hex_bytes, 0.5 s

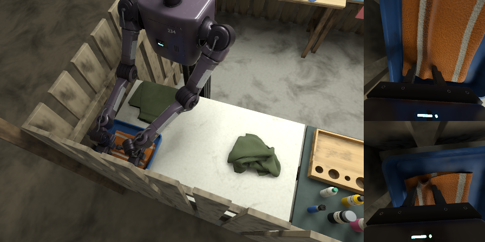R -516 1183 437, -5 100 2, 36 0 93, 40. L -338 1183 369, 0 100 0, 36 0 93, 40. Base. Camera 1211, -8 89 45, 100 9 0

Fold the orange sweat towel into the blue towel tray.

80980373B868801805A2C8068027468667F17FCA39800800800
